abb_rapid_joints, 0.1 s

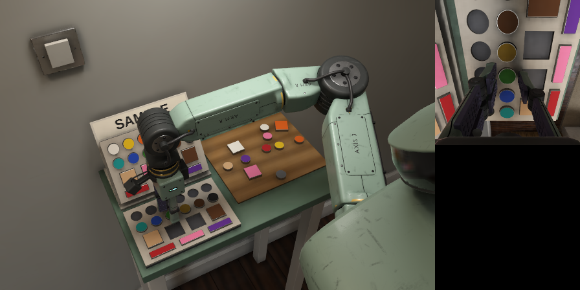R joints 38 108 -87 118 -73 84 -7, 615 166 39, 0 0 -100, -100 6 0, 30. Torso joints 560. Base. Camera 63 354 833, 61 -35 -72, -51 -86 -1
MoveAbsJ [37.8,108.0,-87.1,118.0,-72.7,84.1,-6.7], vmax, fine, tool0;
g_MoveTo 30.4;
Set_torso [559.7];
Set_base [0.0,0.0,0.0];

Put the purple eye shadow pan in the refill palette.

MoveAbsJ [39.6,108.3,-85.1,118.2,-71.6,85.6,-10.9], vmax, fine, tool0;
g_MoveTo 34.4;
